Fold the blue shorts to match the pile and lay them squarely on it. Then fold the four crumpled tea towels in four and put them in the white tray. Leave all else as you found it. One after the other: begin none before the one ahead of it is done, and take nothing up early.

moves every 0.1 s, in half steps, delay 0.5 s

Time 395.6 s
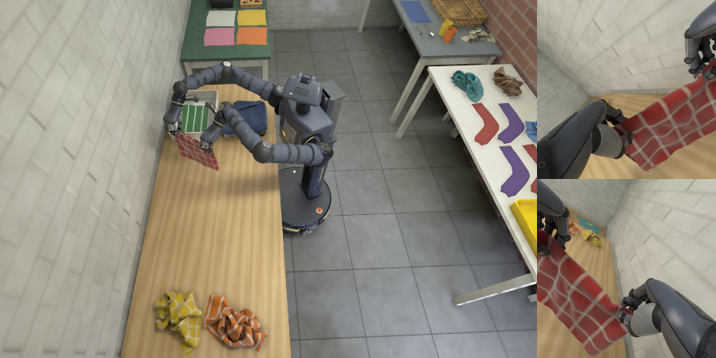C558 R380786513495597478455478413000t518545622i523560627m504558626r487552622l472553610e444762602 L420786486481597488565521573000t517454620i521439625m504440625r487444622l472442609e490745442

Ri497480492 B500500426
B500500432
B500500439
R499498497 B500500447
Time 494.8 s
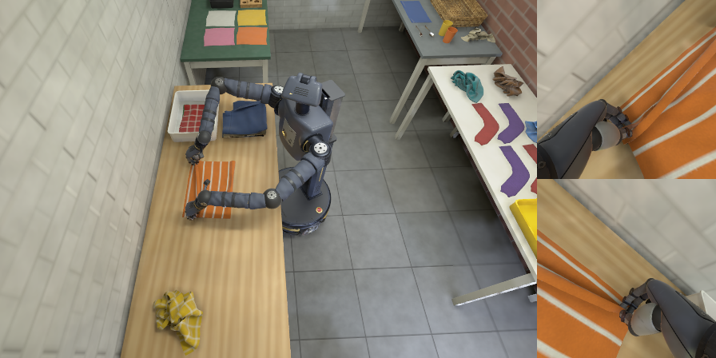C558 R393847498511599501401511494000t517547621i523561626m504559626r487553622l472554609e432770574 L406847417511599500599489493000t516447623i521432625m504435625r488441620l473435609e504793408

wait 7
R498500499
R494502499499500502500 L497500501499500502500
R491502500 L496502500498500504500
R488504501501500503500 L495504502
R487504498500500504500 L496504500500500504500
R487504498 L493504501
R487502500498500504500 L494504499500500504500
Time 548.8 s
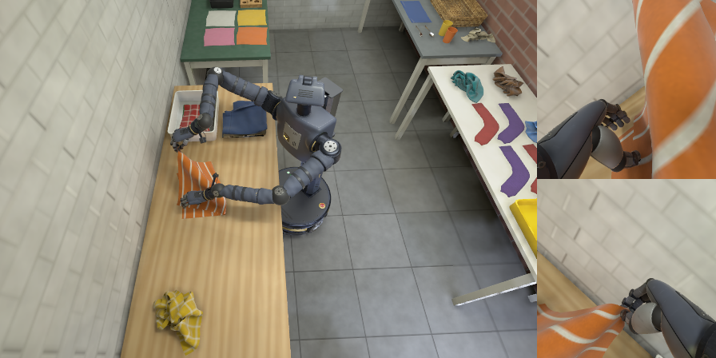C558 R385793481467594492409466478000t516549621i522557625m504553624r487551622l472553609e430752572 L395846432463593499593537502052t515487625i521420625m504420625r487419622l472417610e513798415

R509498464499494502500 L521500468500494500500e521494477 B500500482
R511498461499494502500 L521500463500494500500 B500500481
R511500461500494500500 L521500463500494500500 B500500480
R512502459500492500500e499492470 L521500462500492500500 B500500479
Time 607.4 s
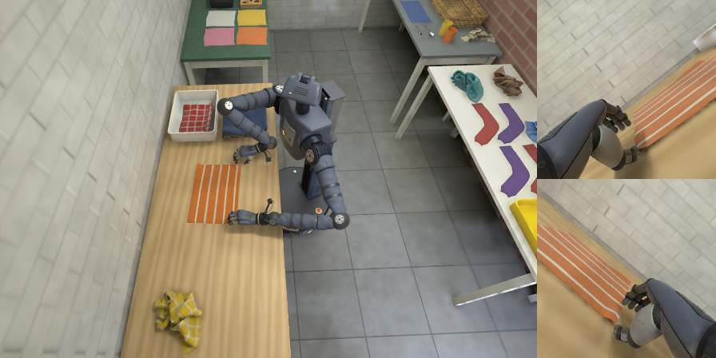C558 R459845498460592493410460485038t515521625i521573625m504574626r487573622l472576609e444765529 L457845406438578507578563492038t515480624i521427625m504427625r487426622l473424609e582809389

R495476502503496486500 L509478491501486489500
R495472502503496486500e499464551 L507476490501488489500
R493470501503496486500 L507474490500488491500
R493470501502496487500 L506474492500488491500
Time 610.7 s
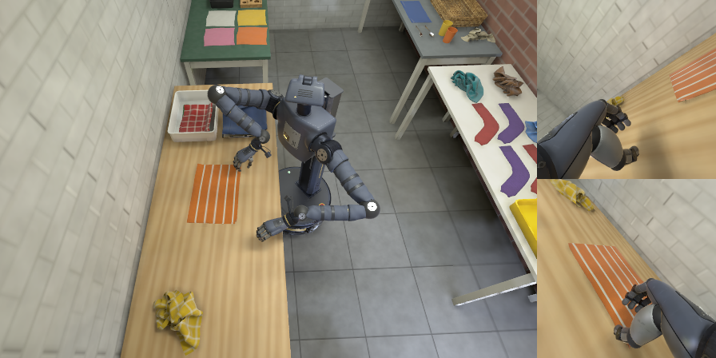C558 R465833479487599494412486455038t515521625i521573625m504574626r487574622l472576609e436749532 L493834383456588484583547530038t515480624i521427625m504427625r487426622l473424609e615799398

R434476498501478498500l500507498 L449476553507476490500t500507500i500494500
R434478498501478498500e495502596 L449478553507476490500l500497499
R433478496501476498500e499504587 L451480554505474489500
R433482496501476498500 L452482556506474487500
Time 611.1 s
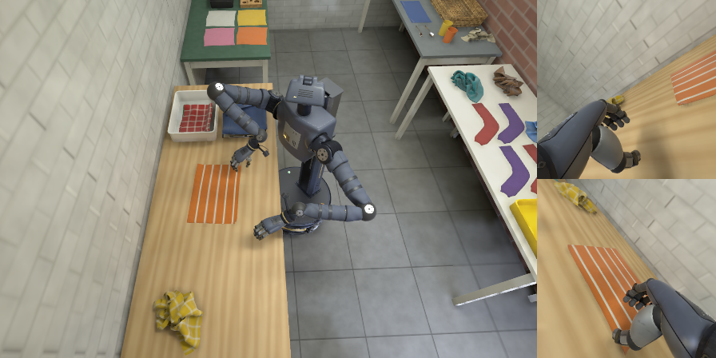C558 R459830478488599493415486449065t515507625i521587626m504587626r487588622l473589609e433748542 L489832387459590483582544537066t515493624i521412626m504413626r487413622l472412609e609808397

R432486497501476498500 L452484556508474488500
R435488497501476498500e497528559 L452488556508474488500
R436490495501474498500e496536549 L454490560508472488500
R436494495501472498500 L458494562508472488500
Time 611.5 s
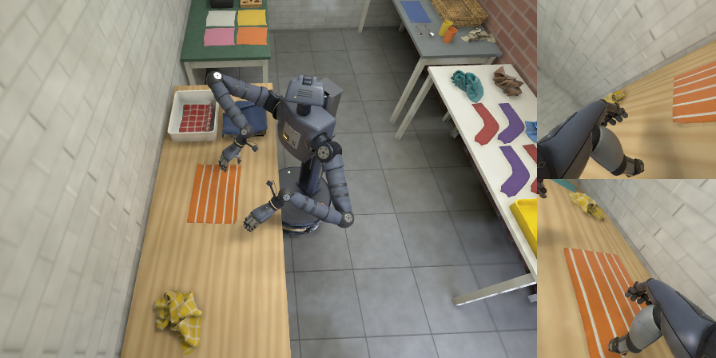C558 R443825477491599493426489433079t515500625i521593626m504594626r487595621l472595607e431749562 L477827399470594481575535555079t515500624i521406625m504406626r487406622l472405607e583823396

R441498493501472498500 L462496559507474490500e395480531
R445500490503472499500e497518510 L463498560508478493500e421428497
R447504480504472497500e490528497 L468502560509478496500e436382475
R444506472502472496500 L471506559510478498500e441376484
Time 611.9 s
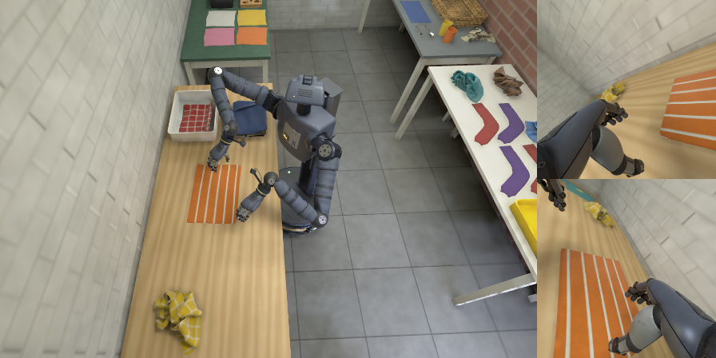C558 R431823476494600493438490422079t515500625i521593626m504594626r487595621l472595607e431754575 L468824410480596482567526570079t515500624i521406625m504406626r487406622l472405607e554826400

R445510466500470496500 L471510562512478499500e442400505
R446514460502470496500 L471512564511480501500e439422523
R449518454502470496500 L472514564509480500500e437436536
R450520453502470496500 L472516564511478501500e441454542
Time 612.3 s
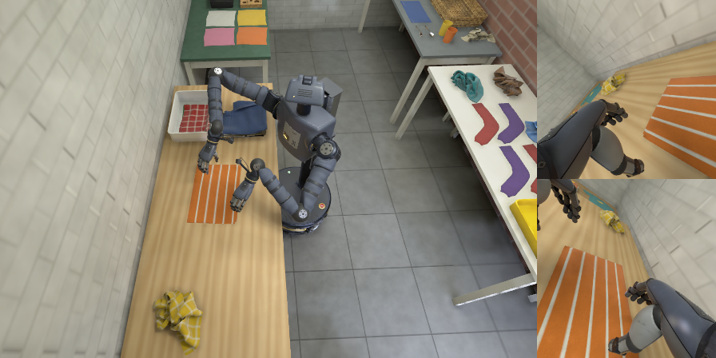C558 R418823473498600494457494410079t515500625i521593626m504594626r487595621l472595607e430759577 L460824425489598486552518583079t515500624i521406625m504406626r487406622l472405607e535812401

R453524454502470496500 L474520561512478499500e446470547
R458528454502468496500 L478526558512478499500e453480546
R466530461502468496500 L481528547511478501500e463484539
R473534469501468498500 L487530536511478501500e473490531
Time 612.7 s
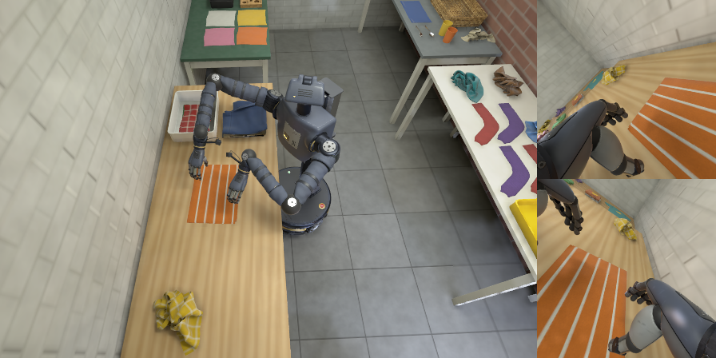C558 R406827464503600495478496403079t515500625i521593626m504594626r487595621l472595607e426764568 L454827439490599491539512591079t515500624i521406625m504406626r487406622l472405607e522794405

R485542481501474498500 L492540521509482500500e483494521
R494552490501482498500 L497550510504488500500e489488513
R498552499500490500500 L499550502503494499500e496486504
R498540499 L500538500e496480504
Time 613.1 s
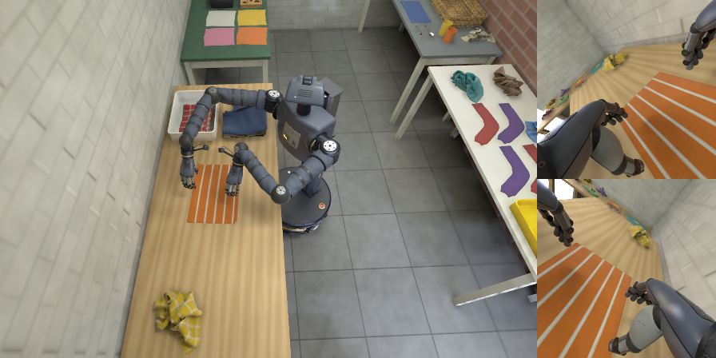C558 R398833455508600498501498400079t515500625i521593626m504594626r487595621l472595607e424775553 L449833450491600497523505597079t515500624i521406625m504406626r487406622l472405607e512789414

R500524500 L502524501e500490500
Le500498500
hold
R502502501
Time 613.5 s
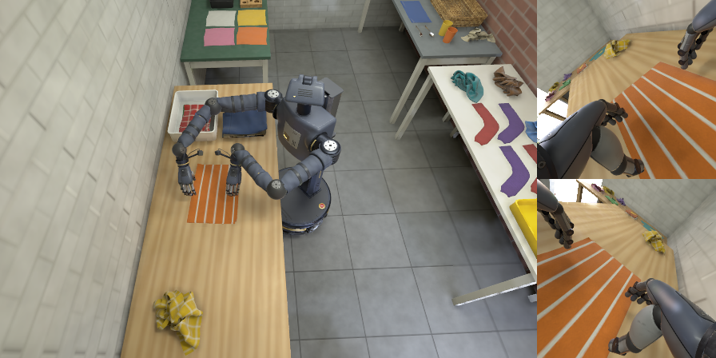C558 R397843453509600500513499401079t515500625i521593626m504594626r487595621l472595607e424783545 L448843452492600500515501599079t515500624i521406625m504406626r487406622l472405607e509787418

hold
R499504502 L500502500
R500506500 L500506500
R500512500 L500512500
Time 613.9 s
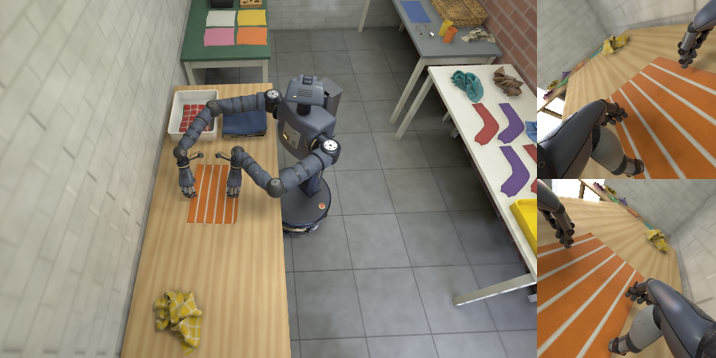C558 R397845453508600499513498401079t515500625i521593626m504594626r487595621l472595607e424785545 L448845453491600500515501599079t515500624i521406626m504406626r487406622l472405607e508786418

R500516500 L500516500
R500518500 L500518500
R500516500 L500518500
R502514501501500498500 L500514500
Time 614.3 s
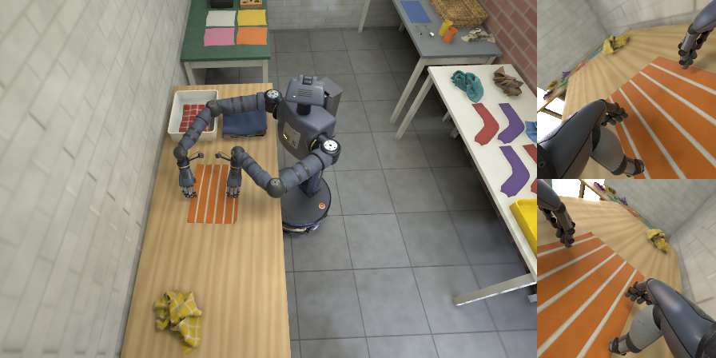C558 R397846453509600500513498401079t515500625i521593626m504594626r487595621l472595607e424785545 L448846453492600500515501599079t515500624i521406625m504406626r487406622l472405607e508786418

R502512501 L500510500
R500506500
hold
hold
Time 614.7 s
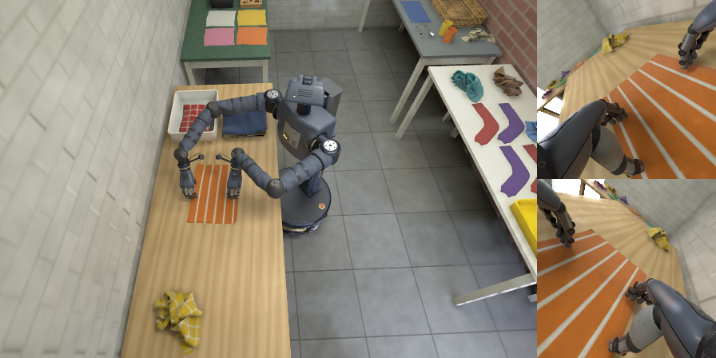C558 R396850453509600500513499401079t515500625i521593626m504594626r487595621l472595607e424788545 L448850452492600500515501599079t515500624i521406626m504406626r487406622l472405607e508788419

hold
R500502500 L500502500
R500506500 L500504500
R502508501
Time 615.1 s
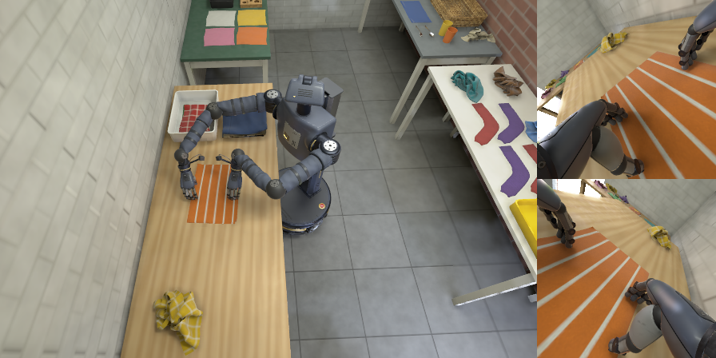C558 R397851453509600500513499401079t515500625i521593626m504594626r487595621l472595607e424789544 L448851453492600500515501599079t515500624i521406625m504406626r487406622l472405607e508789419

R502508501 L500502500
R502508501502500501500 L500504500
R500510500
Rm500501500 L500504500
Rt500502500i500498500m500498500r500497500l500498501 L500504500t500497500i500502500m500502500r500502500l500502501
R501510503t500508501i500497500r500494500l500495502 L498506499t500491501i500503501r500505500l500505502
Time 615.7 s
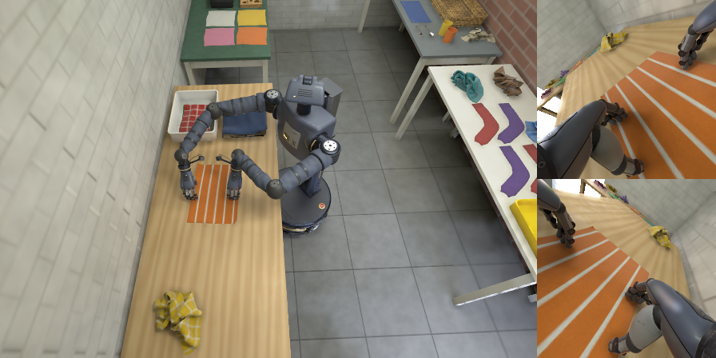C558 R397852453509600499513498401079t515500625i521593626m504594626r487595621l472595607e424789544 L448851453491600500515501599079t515500624i521406625m504406626r487406622l472405607e508789419

Rt500520501i500491501m500494500r500494500 Lt501481501i500508501m500505500
Rt501531498i500485500m500491500r500495500l500496502 Lt501474499i500512501m500507500r500504500
Rm500491500 L499508497t501476498i500511500m500507500
Rt501522496i500489499m500491499r500494500l500494500 L499508497500500500500t501479496i500511499m500509499r500505500l500505501
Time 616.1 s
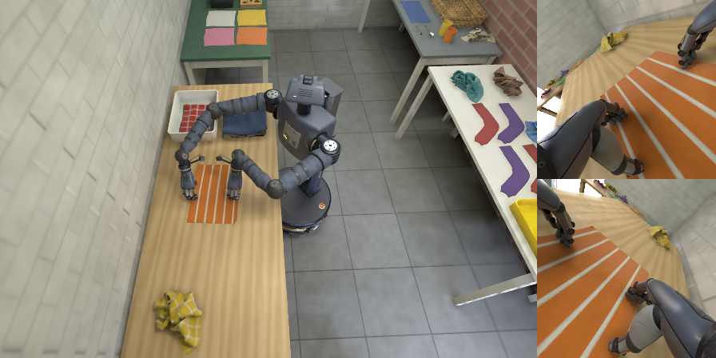C558 R397852453508600499513498401079t515499624i521593626m504593625r487595621l472595607e424789544 L448852453491600500515501599079t515500624i521406625m504406625r487406622l472405607e508790419

Rt501514496i500488498m500486499r500490500l500492500 Li500509498m500510499r500509500l500507501
Rt500504499i500493499m500490500r500492500l499495500 L500506500t500498499i500505499m500508500r500507500l499505500
Rt499488502i500504500m500498501r500499500l499500500 Lt499512502i500497500m500502501r500502500l500501500
Rt498477503i500514501m500506501r500505500l501503500 Lt499522503i500490500m500497501r500497500l500497500
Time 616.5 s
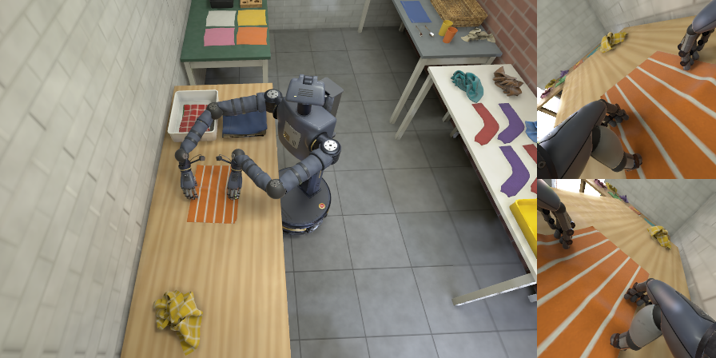C558 R397852454508600500513499401051t516518625i521581626m504587625r487588621l472591609e424789544 L448852453491600500515501599054t516482625i521416627m504411625r487411622l472409609e508790419

Rt499477502i500514501m500507501r500506500l501503500 Lt499520502r500496500
Rt499482501i500508500m500508501l501503500 Lt499517501i500494500m500496501
Rt500486500m500506501l500502500 Lt499514500
Rt500489500m499505501 Lt500511500
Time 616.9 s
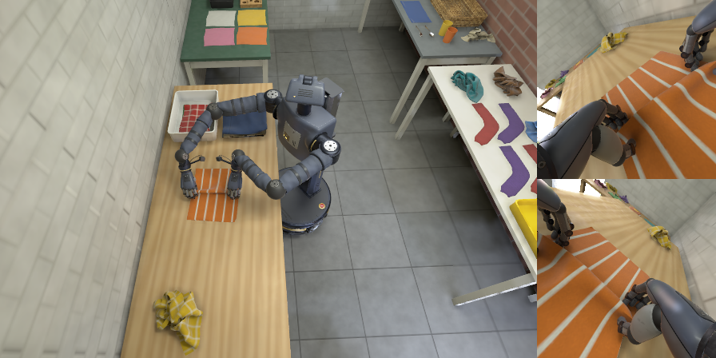C558 R397852453508600499513498401028t516532622i521571625m504578624r487579621l472583609e424789544 L448852452491600499515502599034t516471622i521425625m504418624r488418622l472416609e508790419

Rt500497500i500497500m499500501r500497500l500498500 Lt500503500i500503500m500501500r500503500
Rt500509500m500499501r500494500l500494500 Lt500491500r500506500l500506499
R500510500t501522499i500492500m500496500 L500508500t501479499i500508500m500504500
Rt502531496i500488499m500494500 Lt502469496i500512499m500507499
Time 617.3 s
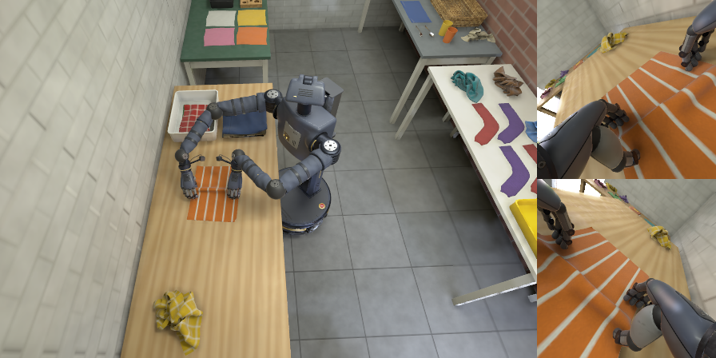C558 R397852453508600500513499401059t515510624i521584625m504584625r487585621l473587609e424789544 L448852453491600500515501599059t515490624i521415625m504416625r487415622l472413610e508790419

R499512502t502530494i500487498m500492499r500497500l500498500 Lt502469494i500513498m500509499r500503500l500502500
Ri500489498m500490499r500494500l500494500 Lt501478495i500512498m500511499r500507500l500506500
Rt500506499m500491500r500492500l500493500 Lt500494499i500506499r500508500l500508500
Rt499497501i500499500m500493500r500495500 Lt499504501i500501500m500506500r500505500l500505500
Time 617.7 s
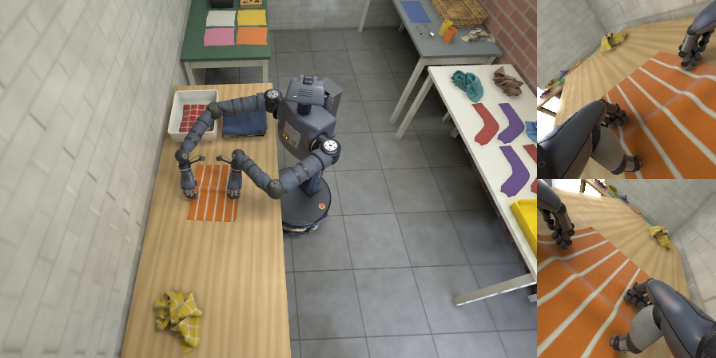C558 R397852453508600500513499401059t515509624i521582625m504584625r487581621l473583610e424789544 L448852453491600500515501599060t515492624i521418625m504416625r488419622l473417610e508790419

R498510504t498486504i500505502m500498501r500500501l500499500 Lt499514504i500495501m500500501r499500500l500500501
Rt498480504i500508502m500502501r500504500l500503500 L500506500t499520505i500491502m500497502r500496500l500496500
Rt498482504i500508502l500504500 Lt499518504
Rt499485502m499503502 Lt499513502m500496502r500496500
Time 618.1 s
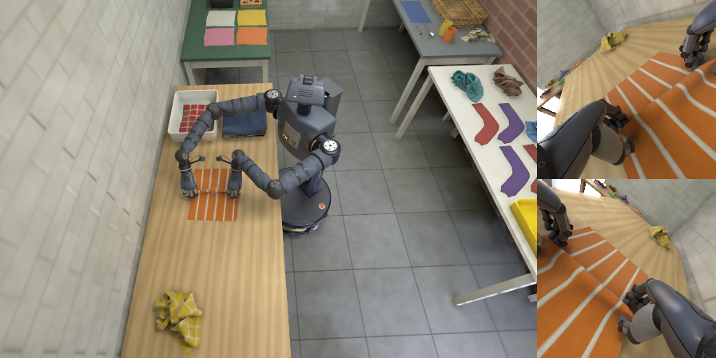C558 R397852453508600499513498401017t517540619i521567623m504577624r487576621l473578609e424789544 L448852452491600500515502599015t517459619i521433624m504425624r488425622l473423609e508790419

Rt499488501i500503500 Lt499511501m499497501
Rt499489501i500501500 Lt499509500m499497501r500499500
Rt500491500 Lt500508500m499497501r500501500
Rm499503501 Lt500507500m500497501r500501500
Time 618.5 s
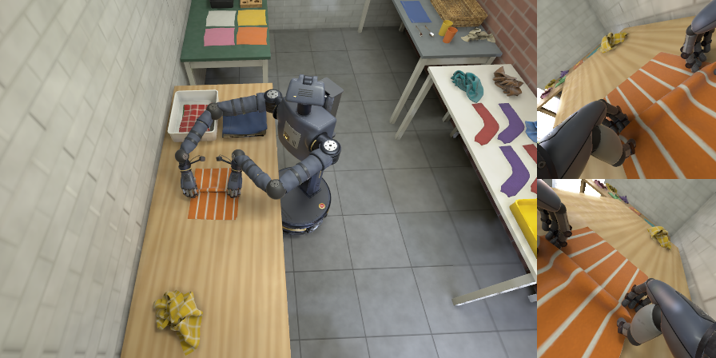C558 R397852453508600499513498401034t515525623i521573625m505574624r487575622l472577609e424789544 L448852452491600500515502599033t516474624i521426625m504426625r487425621l472423609e508790419

Rt500499500i500497500m500499501r500498500l500499500 L500508500t500501501i500502500m500500501r500502500l500503500
Rt501509499i500495499m500499500r500494500l500494500 Lt501491499i500504499m500501500r500507500l500506500
Rt501522497i500490498m500496499 Lt501479496i500510498m500504499
Rt502531493i500487497m500493498 Lt502469492i500514497m500508498l500504500
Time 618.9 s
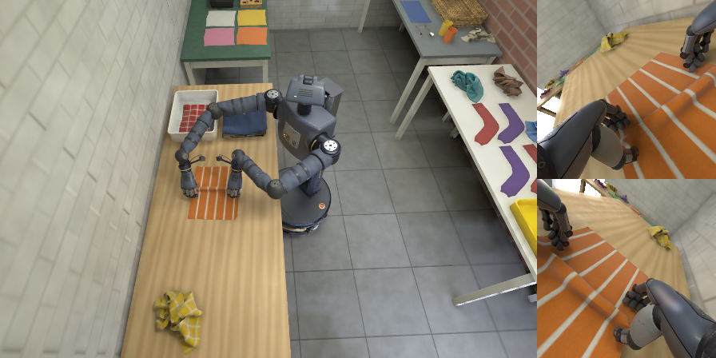C558 R397852453508600500513499401045t515516624i521576626m504575625r487576621l472578609e424789544 L448852453491600500515501599043t515483624i521425625m504426625r487423621l472422609e508790419

Rt502527493i500488497m500492499r500497500l500497500 Lt502475493i500512497m500508498r500503500l500503500
Rt502518494i500490497m500491499r500495500l500495500 Lt501485495i500509498m500509499r500504500l500505500
Rt500507498i500494499m500492500r500494500l500494500 L502506501t500496500r500505500l500506500
R498510504t499500501i500497500m500494500r500494500l500494500 L500508500t499504503i500502501m500504501r500506500l500506500
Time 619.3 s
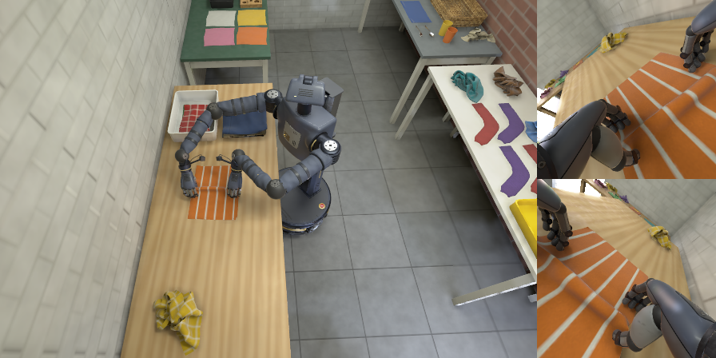C558 R397852453508600500513499401042t515517624i521572625m504574625r487572621l472575609e424789544 L448852453491600500515501599039t515481624i521428625m504426625r487428621l472426609e508790419

Rt499495503i499499501m500496501r500495500l500495500 Lt499507504i500500501m500501501r500505500l500505500
Rt499493503i500500501l500496500 Lt499508503i500500501m500501501r500505500l500504500
R498512504t499493503r500497500l500497500 Lt499507503l500503500
Rt499494502i500501501m500499501r500499500l500499500 Lt499506502i500499501r500502500l500501500
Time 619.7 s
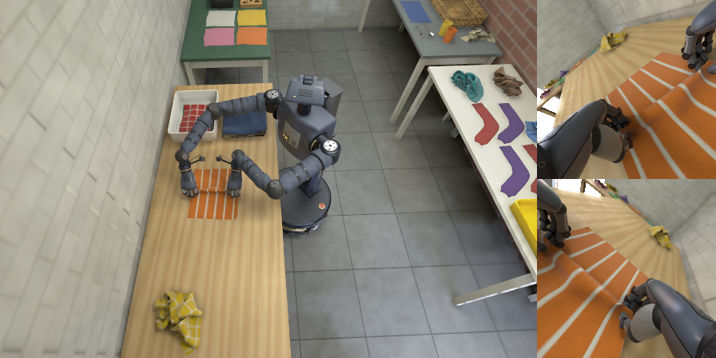C558 R397852453509600500513498401007t517543619i521561623m504568623r487567621l472569609e424789544 L448852452491600500515502599004t517455618i521439623m504435623r488433621l472431609e508790419

Rt498493503i500502501m500500501r500503500l500503500 L501508503t499507503i500497502m500499502r500497500l500496500
Rt499498501i500501500m500501501r501500500l501500500 Lt500502501i500498501r500501500l501500500
Rt500506499i500497499m500499500r500499500l500499500 Lt500496499i500502499m500500501r500502500l500501500
Rt500511497i500493498m500497500 Lt500495499i500504499m500501500r500504500l500504500
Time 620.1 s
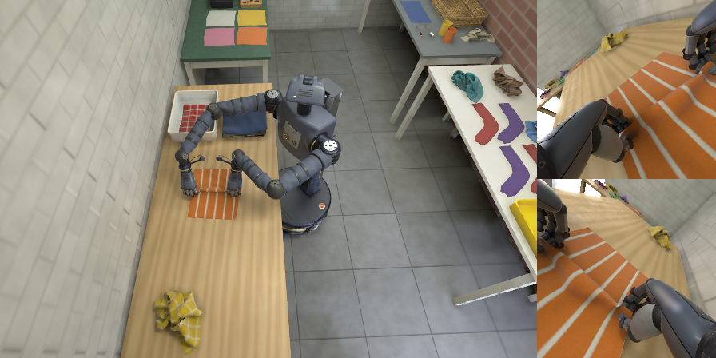C558 R397852453509600499513498401010t517538621i521561624m504565624r487561621l472563610e424789544 L448852452491600500515502599009t516462622i521439624m504437624r488438621l472437609e508790419

R498512504t500511496 Lt500495499
Rt501518493i499490497m500494499r500499500l500499500 Lt501490497i500506499m500503500
Rt502519491i499489496r500499500 Lt502482493i499510497m500505499
Rt502518492m500494498l500499500 Lt502480491i499511496m500506499r500502500l500501500
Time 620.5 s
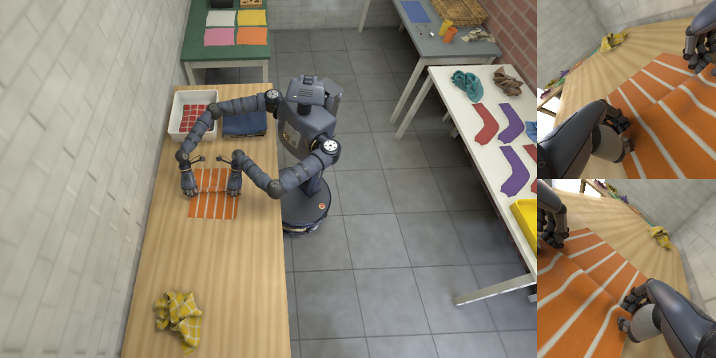C558 R397852453508600499513498401013t516536623i521562625m505564624r488562621l473564610e424789544 L448852452491600500515502599013t515465623i521438625m504437624r488438621l473436609e508790419

Rt502516493m500495499r500498500l500498500 Lt502482492i499511496m500506499
Ri499488496 L500510500l500502500
Rt502516493 Lt502482492i500512496r500501500
Rt502517493m500496499r500499500l500499500 Lm500506498r500501500l500502500
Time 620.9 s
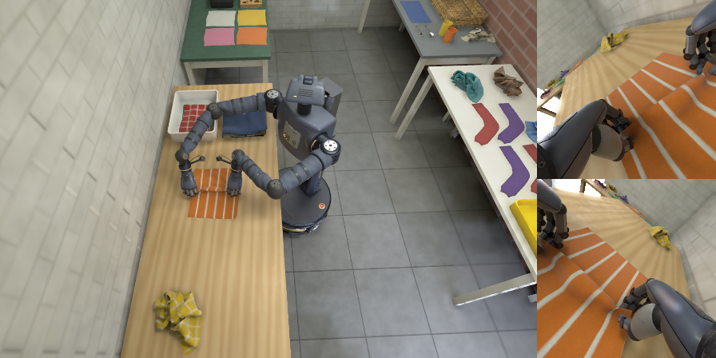C558 R397852453508600500513498401003t516543621i521559624m505562624r487560621l472562609e424789544 L448852452491600499515502599002t516457622i521442624m505439624r488441621l472440609e508790419

Ri500487496r500499500 Lt502482491i500513495
Rt502517492m500495498l500499500 Lt502481491i499513495m500507498r500501501
Rt502517492i500485495r500498500l500498500 L500510500
Rm500494498
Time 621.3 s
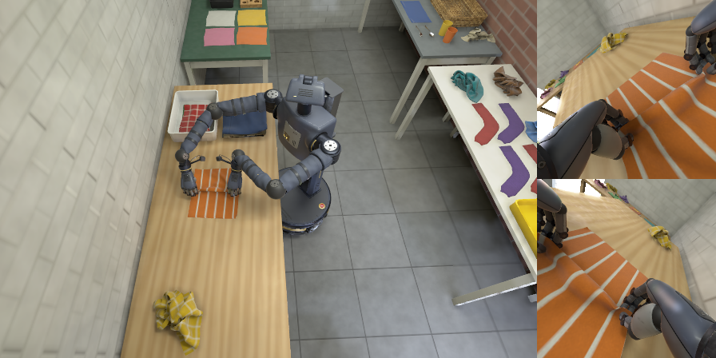C558 R397852453509600500513499401002t516544621i520560625m504560624r487557621l472559609e424789544 L448852453491600500515502599000t516456622i521442625m504440624r488444621l472442609e508790419

Rt502517492 Ll500501500
Li499514495
R497512501t502518492
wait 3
R497502501m500494498r500499500 L502498501r500501500
R497488501 L503486499
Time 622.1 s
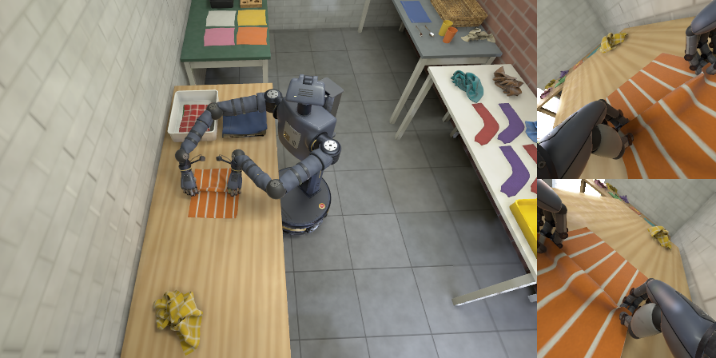C558 R397852453509600500513499401000t516544621i522560625m504559624r487556621l472557609e424789544 L448852453491600500515502599000t516456622i521442625m504441624r488445622l472444609e508790419

R498470499i498485495l501499500 L501468498m500507498
R500452500t502518491i498485495 L500452500t503480491l500501500
R500444500t502519491e498488504 L502444501e501454498
R500446500i499484494m501494498r500499500l500499500e498470504 L502444501i499515494e503438499
R500448500 L500446500501500498500t502480490e504434500
R498444499 L501448498r500501500e505438503
R500446500498500499500m500494498 L500448500e504448506
